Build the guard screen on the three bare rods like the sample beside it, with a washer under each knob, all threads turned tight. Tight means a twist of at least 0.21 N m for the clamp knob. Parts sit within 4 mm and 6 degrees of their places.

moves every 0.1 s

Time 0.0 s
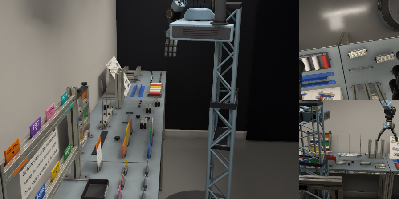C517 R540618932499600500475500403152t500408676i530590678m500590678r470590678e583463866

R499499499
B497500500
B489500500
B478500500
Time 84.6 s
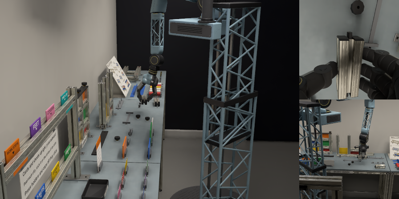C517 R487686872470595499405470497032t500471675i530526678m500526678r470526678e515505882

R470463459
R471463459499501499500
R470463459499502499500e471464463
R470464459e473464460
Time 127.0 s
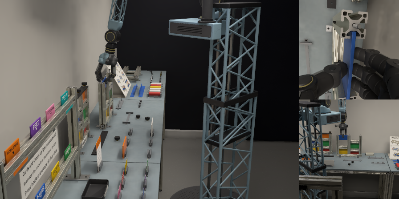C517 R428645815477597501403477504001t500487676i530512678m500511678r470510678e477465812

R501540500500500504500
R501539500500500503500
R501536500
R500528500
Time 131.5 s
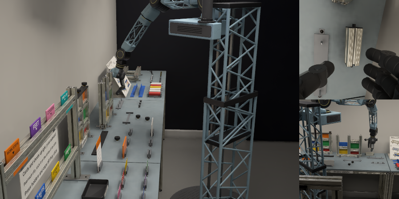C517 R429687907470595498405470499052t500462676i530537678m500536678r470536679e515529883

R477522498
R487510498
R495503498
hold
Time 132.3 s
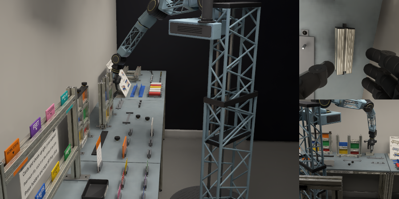C517 R422693907469595499405469499052t500462676i530537678m500536678r470536679e512538879

hold
hold
hold
R499508500
R497517500
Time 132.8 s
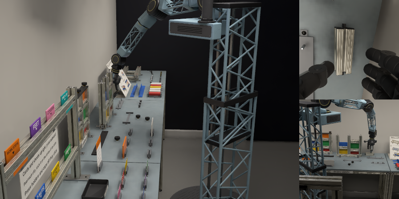C517 R422694907469595499405469499052t500462676i530537678m500536678r470536679e511539879

R497524499
R498524500
R500522500
R501518500t500502500i500499500m500498500r500497500
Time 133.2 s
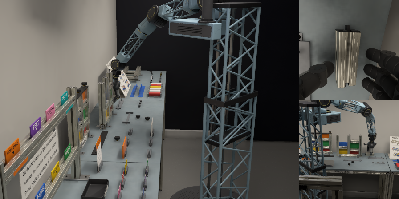C517 R421704907469595499405469499052t500462676i530537678m500536678r470536679e511551876

R500511500t500506500i500495500m500495500r500494500
R500504500t500509500i500492500m500491500r500491500
Rt500511500i500489500m500490500r500494500
Rt500506500i500490500m500495500r500494500
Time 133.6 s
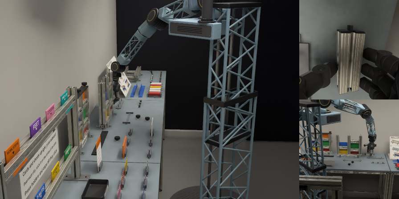C517 R421707907469595499405469499037t500469676i530530678m500529678r470529679e511554875

Rt500501499i500501500m500499500r500498499
Rt500512496i500496498m500494498r500492498
Rt500524491i500490496m500488496r500487496
R500498500t500532487i500484495m500484495r500483495
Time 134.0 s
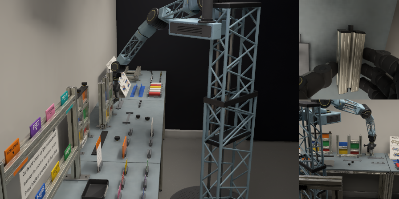C517 R421707907469595499405469499034t500471676i530528678m500528678r470527678e511554875

R500490500m500484495
R501478500i500484495m500483495r500483494
R506464500t500530487e503458514
R512454500e506446517
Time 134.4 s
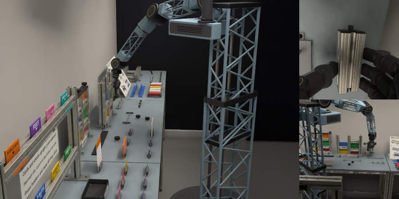C517 R422698907469595500405469499032t500472675i530528677m500527678r470526678e512543878

R517448500500501499500e508439516
R521447498e511436513
R524446498
R527444498
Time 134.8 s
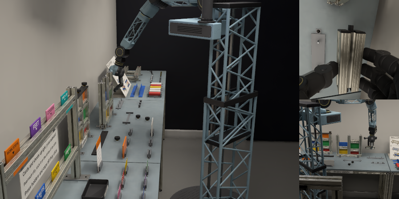C517 R430676906469595501405469499032t500472675i530528677m500527678r470526678e515516883

R527442498
R527442496499501499500
R525443490
R524444483
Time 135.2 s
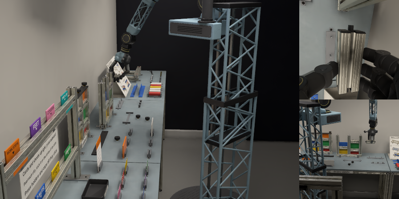C517 R442652904469595501405469501032t500472675i530528677m500527678r470526678e523489884

R520449472499500499500
R514456460499501499500
R507467449
R501478442
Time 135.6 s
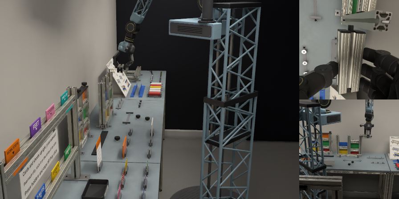C517 R449634889469595501405469502032t500472675i530528677m500527678r470526678e523466874

R496489439499501498500
R493496439
R490499440
R490500440
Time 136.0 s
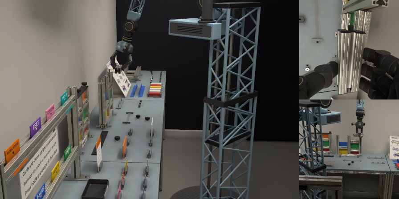C517 R446631863471596501404471503032t500472675i530528677m500527678r470526678e508457855

R491500440500501499500
R492499440
R491497440
R492496439500501499500
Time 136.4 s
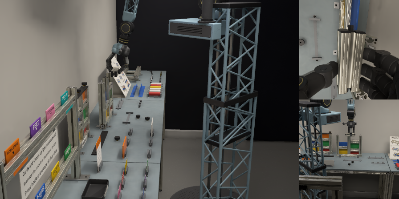C517 R443631838471596501404471504032t500472675i530528677m500527678r470526678e493453833

R494495439
R494492440
R495491447500501499500
R497493461
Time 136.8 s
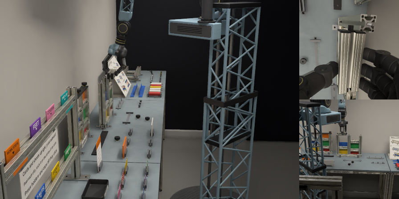C517 R441628813472596502404472506032t500472675i530528677m500527678r470526678e486449809

R498495476
R499497491
R500499499
hold
